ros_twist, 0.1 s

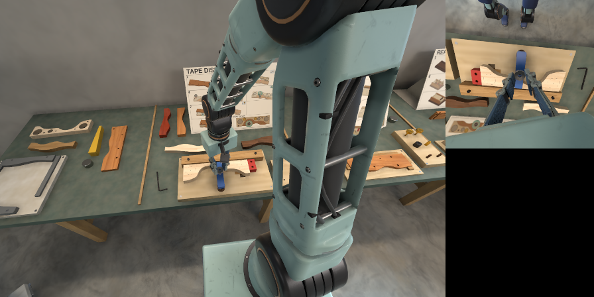R 365 95 106, 0 0 -100, -35 94 0, 27. Base. Camera -5 126 680, 62 -7 -78, -11 -99 0

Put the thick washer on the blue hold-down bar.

twist: {linear: {x: -0.001, y: 0.000, z: -0.043}, angular: {x: 0.00, y: 0.00, z: 0.00}}
gripper: {position: 0.013}
cmd_vel: {linear: {x: 0.000, y: 0.000}, angular: {z: 0.00}}
